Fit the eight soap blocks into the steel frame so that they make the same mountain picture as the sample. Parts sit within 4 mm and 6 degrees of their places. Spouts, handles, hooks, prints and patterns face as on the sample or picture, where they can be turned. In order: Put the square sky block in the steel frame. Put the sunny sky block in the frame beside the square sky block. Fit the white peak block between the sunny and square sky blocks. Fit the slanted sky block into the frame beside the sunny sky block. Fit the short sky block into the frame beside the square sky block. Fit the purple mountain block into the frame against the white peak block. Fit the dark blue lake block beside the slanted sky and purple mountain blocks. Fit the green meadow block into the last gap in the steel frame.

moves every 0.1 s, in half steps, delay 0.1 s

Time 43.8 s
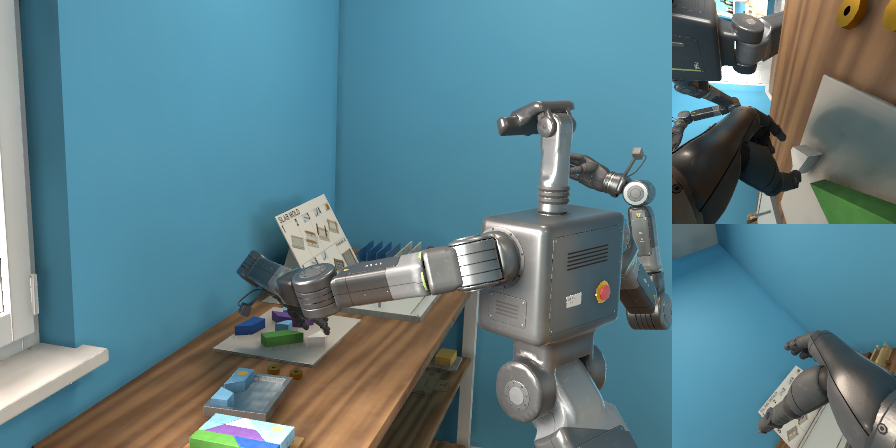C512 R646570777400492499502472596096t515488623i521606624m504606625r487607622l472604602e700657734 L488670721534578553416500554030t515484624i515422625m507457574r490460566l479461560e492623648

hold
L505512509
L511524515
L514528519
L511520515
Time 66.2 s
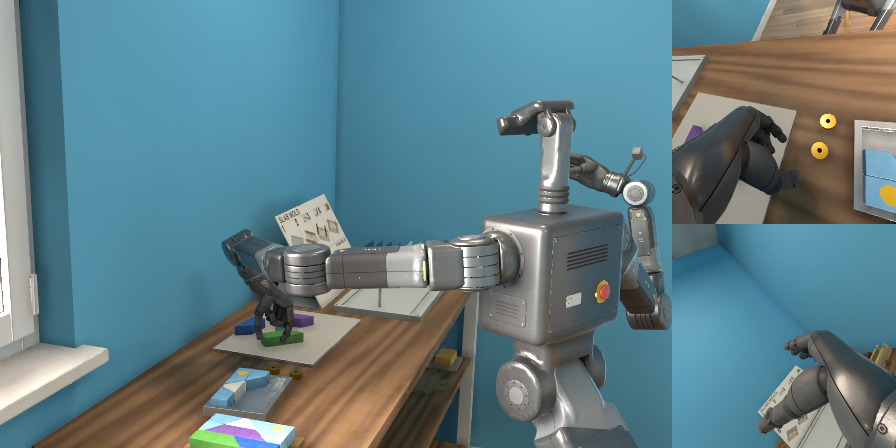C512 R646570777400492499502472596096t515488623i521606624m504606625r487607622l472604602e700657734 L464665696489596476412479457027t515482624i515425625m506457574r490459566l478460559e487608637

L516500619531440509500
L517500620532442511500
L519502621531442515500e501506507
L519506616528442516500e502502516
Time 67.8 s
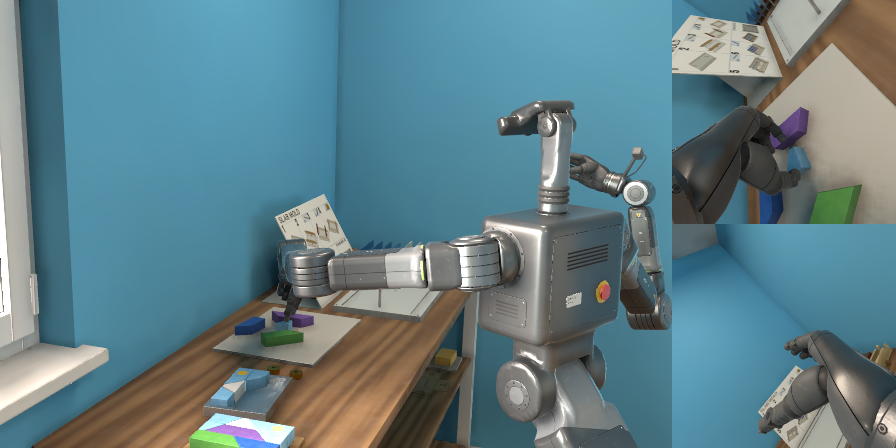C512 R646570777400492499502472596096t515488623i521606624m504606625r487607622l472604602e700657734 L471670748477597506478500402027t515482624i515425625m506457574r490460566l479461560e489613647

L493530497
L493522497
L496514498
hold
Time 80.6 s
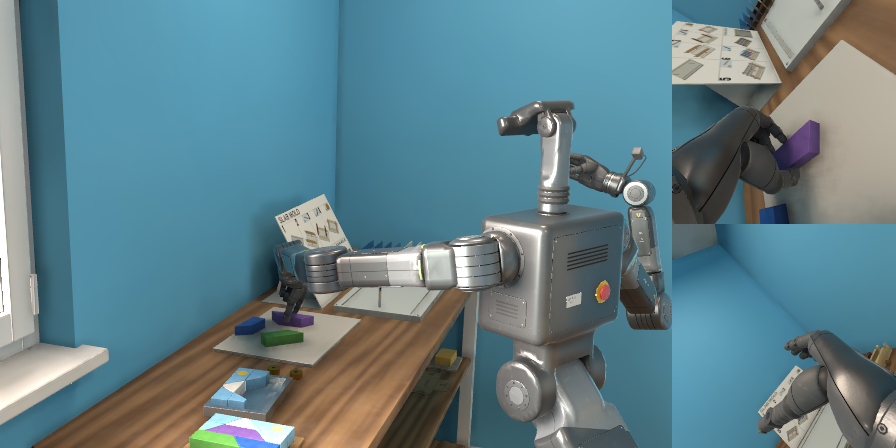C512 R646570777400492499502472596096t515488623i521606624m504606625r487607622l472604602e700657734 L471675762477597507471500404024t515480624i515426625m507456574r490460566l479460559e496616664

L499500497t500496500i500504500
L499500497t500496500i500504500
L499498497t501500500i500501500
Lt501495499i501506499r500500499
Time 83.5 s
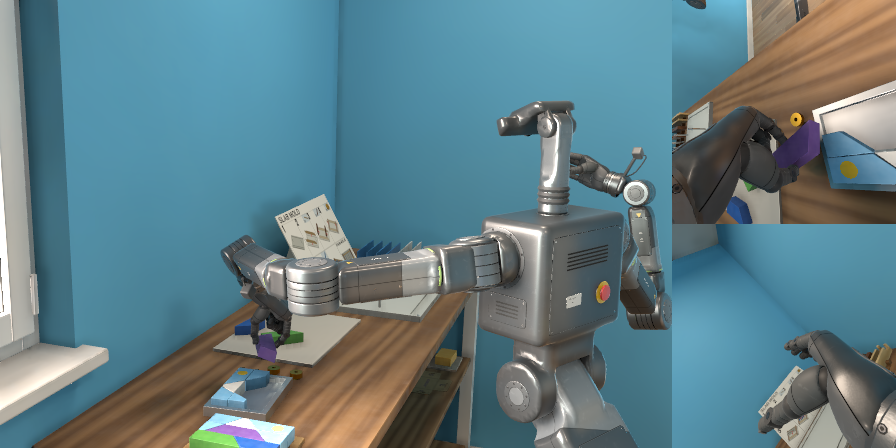C512 R646570776400492499502471596096t515488623i521606624m504606625r487607622l472604602e701657734 L462662672474594521404477485019t515476624i516431625m507455563r490457556l478458551e491606599

L488506387499540508500
L491510401499536508500
L491514416500532506500
L493520443500522504500
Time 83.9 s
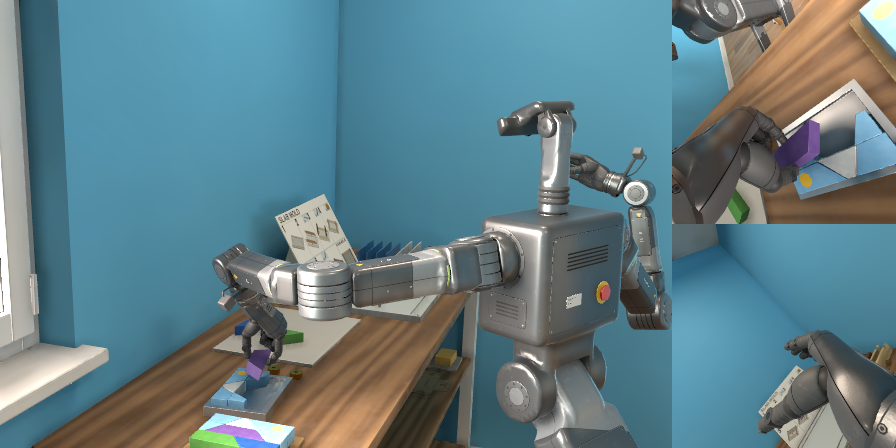C512 R646570776400492499502471596096t515488623i521606624m504606625r487607622l472604602e700657734 L460663651475593527405471510019t515476624i516431625m507455563r490457556l478458551e497603586

L495522465499514502500
L498514484499506502500
hold
hold
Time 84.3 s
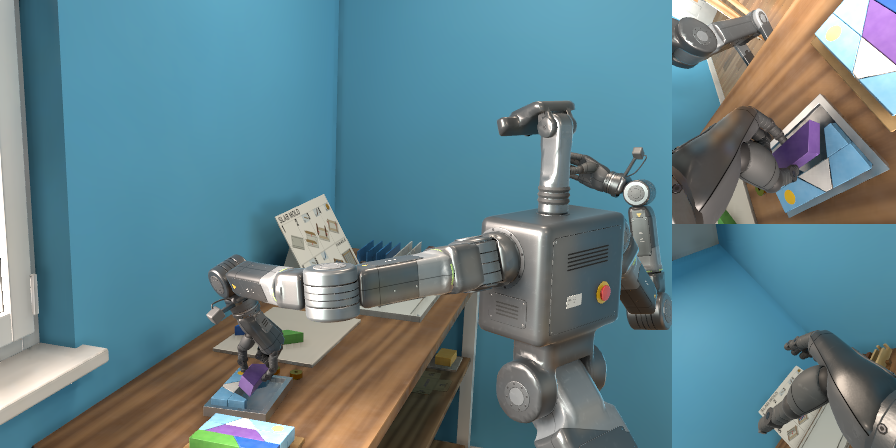C512 R646570776400492499502471596096t515488623i521606624m504606625r487607622l472604602e701657734 L459667642476592531407469521019t515476624i516431625m507455563r490457556l478458551e499603582

hold
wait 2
L500500506
hold
hold
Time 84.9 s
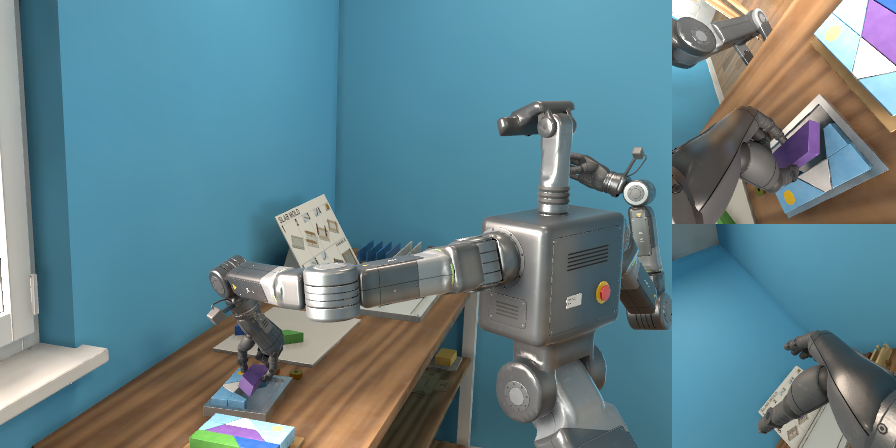C512 R646570776400492499502471596096t515488623i521606624m504606625r487607622l472604602e700657734 L459667642476592531407469521019t515476624i516431625m507455563r490457556l478458551e499603582

hold
L498506506499500497500
L495516507
L495522507
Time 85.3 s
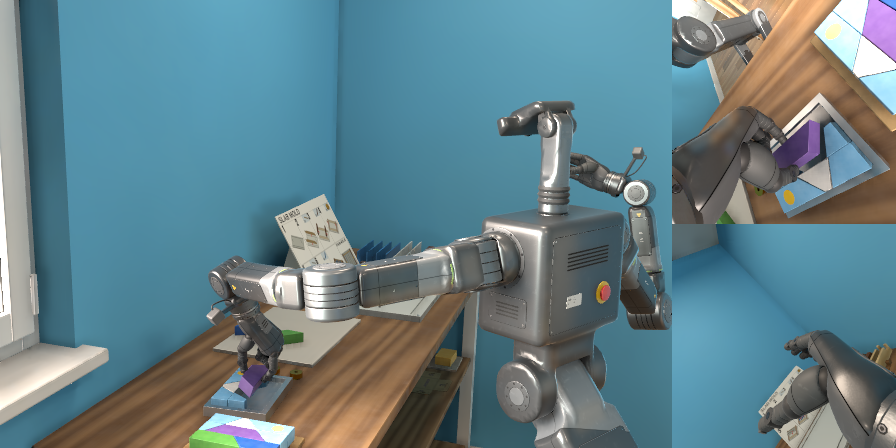C512 R646569776400492499502471596096t515488623i521606624m504606625r487607622l472604602e701657734 L459668643477592530407470521019t515476624i516431625m507455563r490457556l478458551e499603582

L497520503
L499516502
L497516501
L497514501
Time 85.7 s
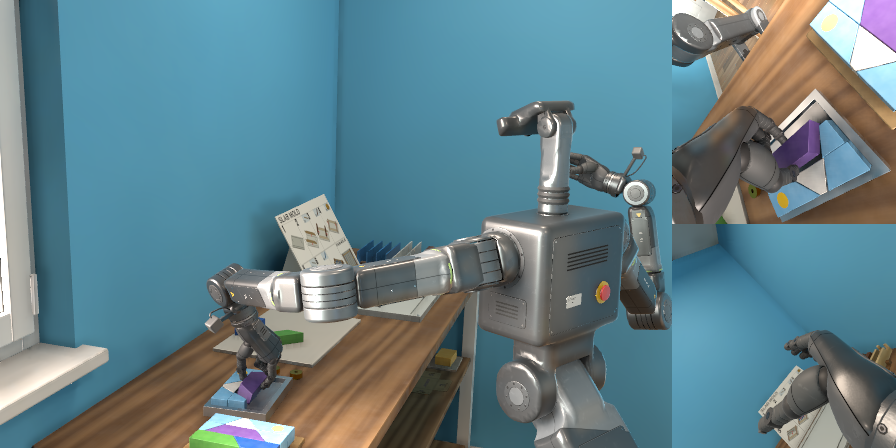C512 R646570776400492499502471596096t515488623i521606624m504606625r487607622l472604602e701657734 L458672643477593530407470521019t515476624i516431625m507455563r490457556l478458551e498604584

L497510503
L497506503
hold
hold
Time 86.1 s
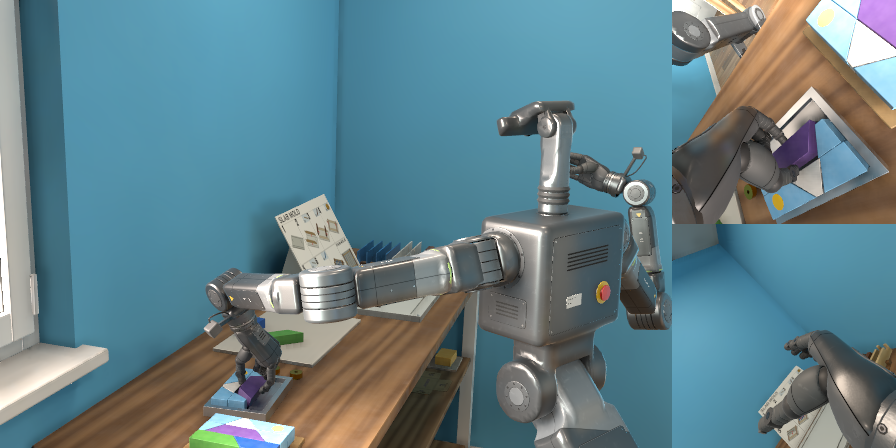C512 R646570776400492499502471596096t515488623i521606624m504606625r487607622l472604602e701657734 L458674643477593530407470521019t515476624i516431625m507455563r490457556l478458551e498604585

hold
L494496504t501489498i500511498
L488494504t500496499i500504499
L482496506t500501500i500499500
L482496506i501499500
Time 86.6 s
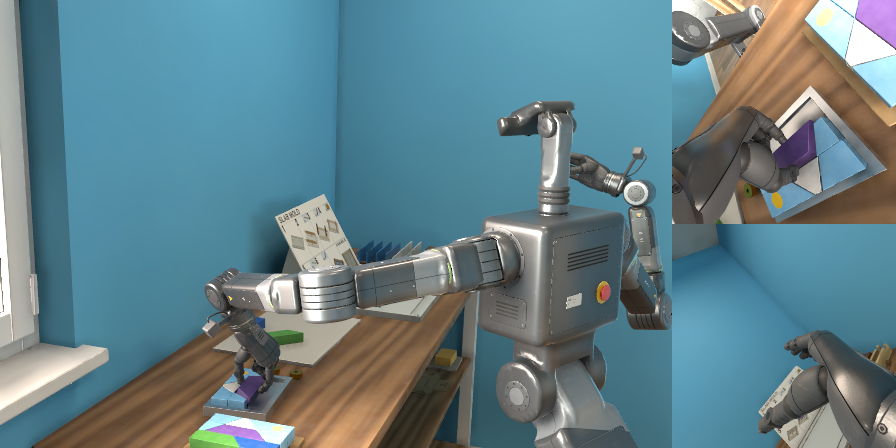C512 R646570776400492499502471596096t515488623i521606624m504606625r487607622l472604602e701657734 L457674643477593530407470521019t515477624i515430625m507455563r490457556l478458551e497605585

L487498505500500500500t501503500i501500500
L491500505t500504500i500499500
L497500503t500507500i500497500m500501502r500501501l500501501
L498494504i500497499m500501505r500503503
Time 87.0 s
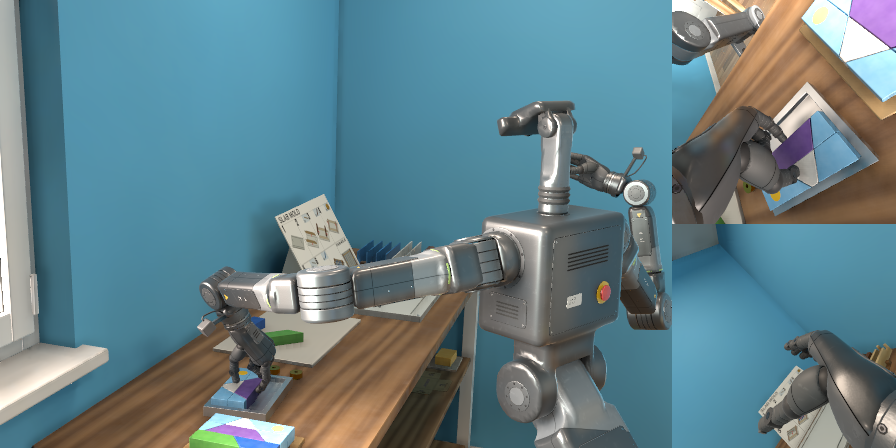C512 R646570776400492499502471596096t515488623i521606624m504606625r487607622l472604602e701657734 L455673644478593530407471521024t515479624i516425626m507455563r490457556l478458551e496605587

L500476511498494499500i500497499m500502507r500502506l501502505
L500456522496484500500m500501507r500501504l501501504
L496454546490466498500i499500500m499500506r500500503e488494523
L494466567484448498500r500500502l501501503e476498546
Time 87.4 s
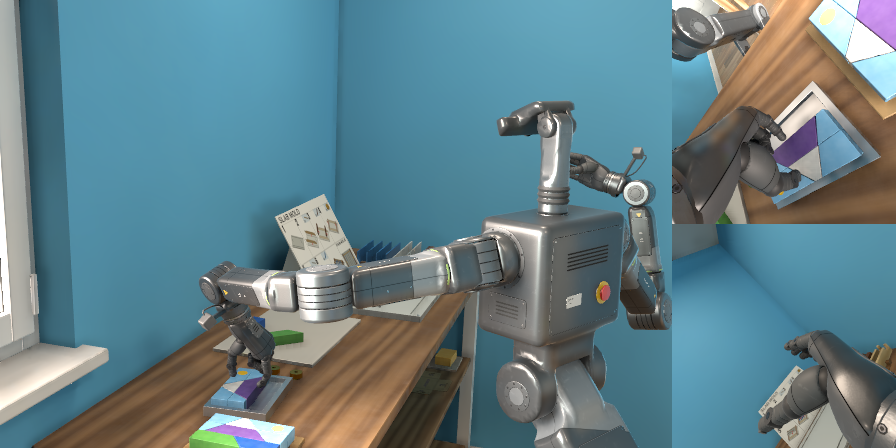C512 R646570776400492499502471596096t515488623i521606624m504606625r487607622l472604602e701657734 L454669645476593528406471517030t515484624i516421625m507457570r490460561l478460555e496605588

L491482583481436494500i500501501m500500502r500500502
L492494588480434492500m500500501r500500502l500501503
L489498589483432489500m500500501r500500502l500500502
L488498586483432489500r500500502
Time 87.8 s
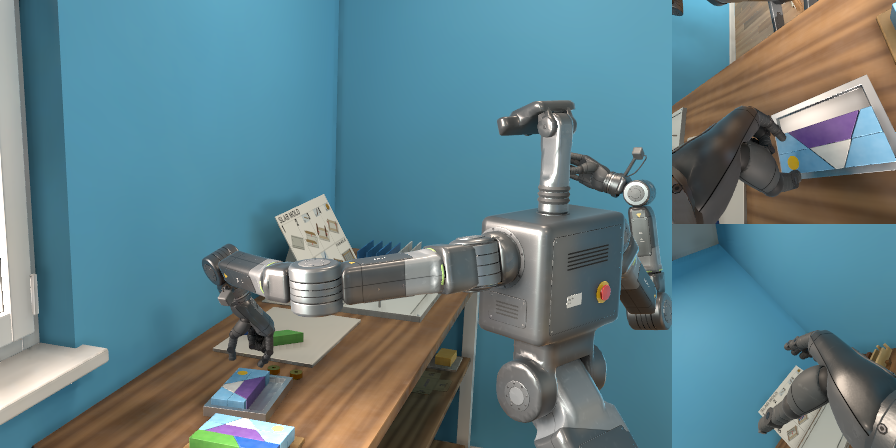C512 R646570776400492499502471596096t515488623i521606624m504606625r487607622l472604602e700657734 L453665659473596507405474484030t515484624i515422625m506457574r490460563l479461558e491605598

L487498583486432488500r500500502
L487498583486432486500
L487498583490432483500e489502580
L488498582491432481500
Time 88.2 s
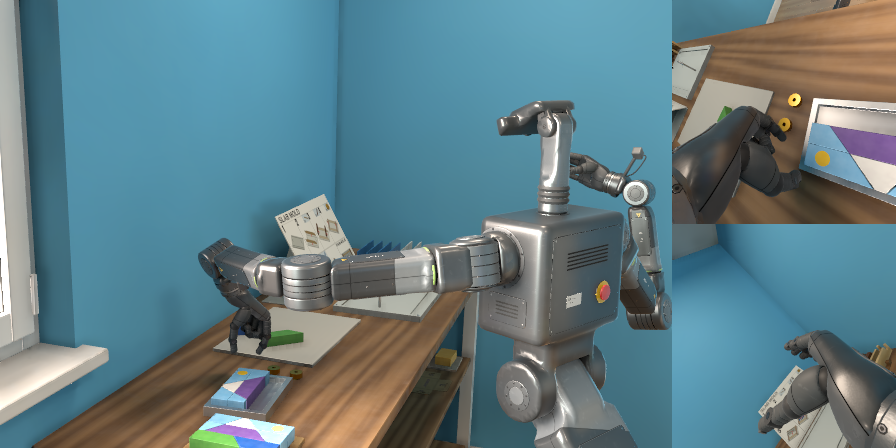C512 R646570776400492499502471596096t515488623i521606624m504606625r487607622l472604602e700657734 L451665674483598486419479445030t515484624i515422626m506457574r490460566l479461559e487608614

L487500579492432482500
L487500577494432482500
L486500576499432482500
L485498574501432481500
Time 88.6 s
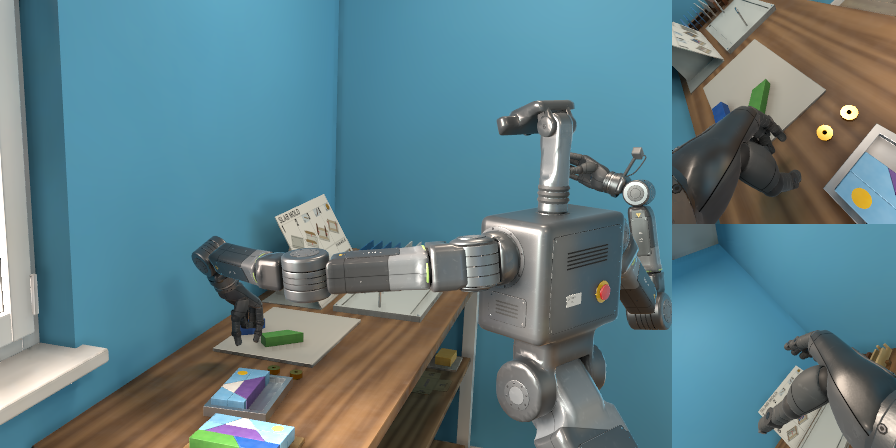C512 R646570777400492499502472596096t515488623i521606624m504606625r487607622l472604602e700657734 L449665690505597478450483415030t515484624i515422626m506457574r490460566l479461559e486609629

L485500574501432481500
L486500574503432482500
L488500571507434483500e502504516
L489500569510432482500
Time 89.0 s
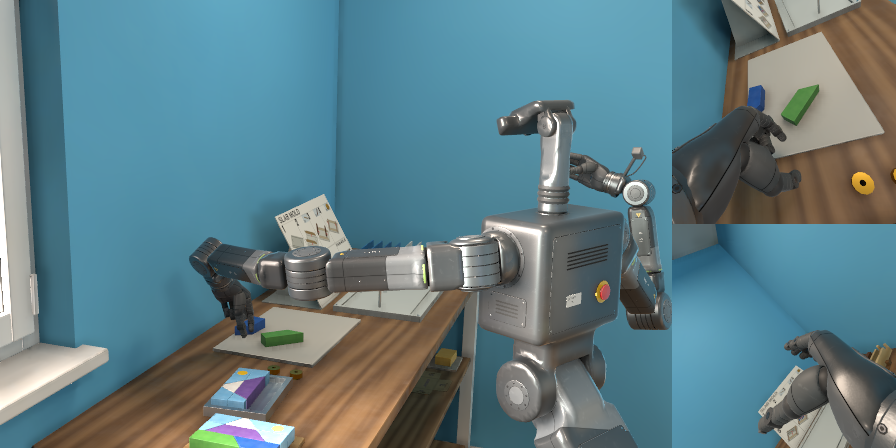C512 R646570777400492499502472596096t515488623i521606624m504606625r487607622l472604602e700657734 L447665705526595486491488401030t515484624i515422626m506457574r490460566l479461559e487611639

L489498569511430483500
L489500569513432484500
L489500567514432486500
L491502568514432488500
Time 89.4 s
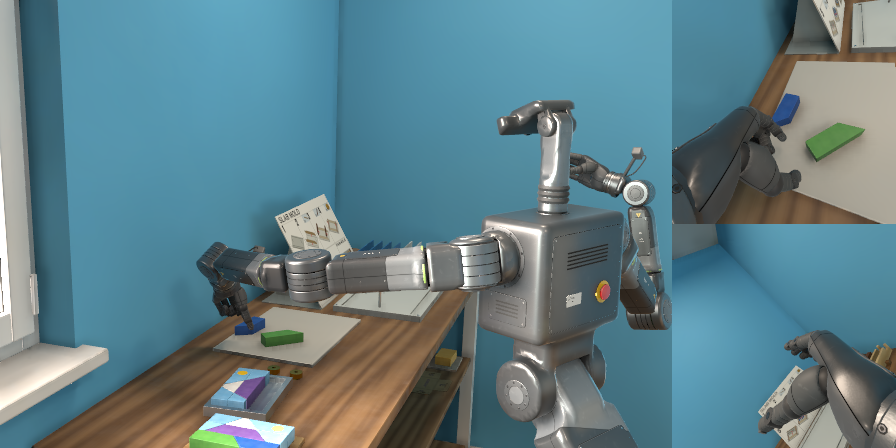C512 R646570777400492499502472596096t515488623i521606624m504606625r487607622l472604602e700657734 L446665719539592507534493406030t515484624i515422626m506457574r490460566l479461559e488612639

L493504569515432489500e497496486
L494504567516432492500e495488496
L495508559516438494500e498484504
L496512552515448495500e501484513
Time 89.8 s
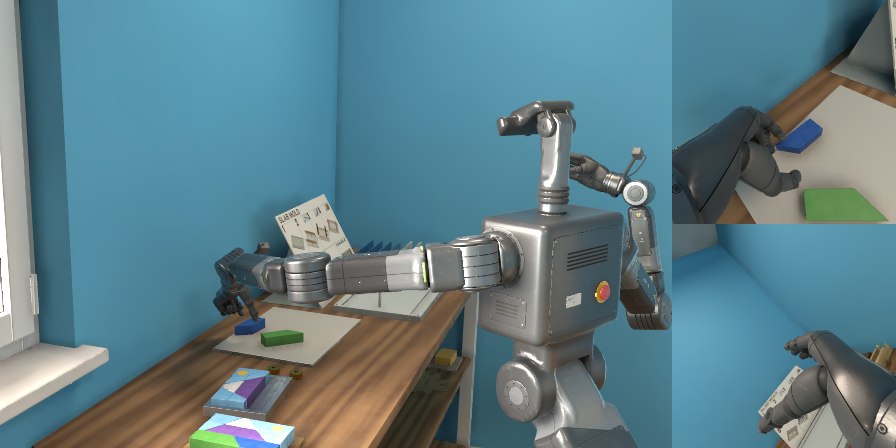C512 R646570777400492499502472596096t515488623i521606624m504606625r487607622l472604602e701658734 L444666734537587534572497431030t515484624i515422626m506457574r490460566l479461559e487612637

L499518539512462496500
L499522528510472498500
L498512514
L498506504
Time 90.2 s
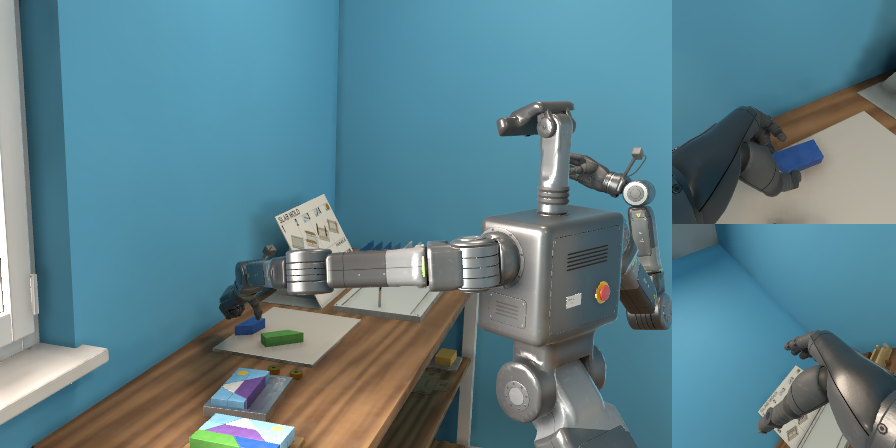C512 R646570777400492499502472596096t515488623i521606624m504606625r487607622l472604602e701657734 L443669743527582550588500453030t515484624i515422626m506457574r490460566l479461559e487610640

L499500497500498500500
hold
hold
hold
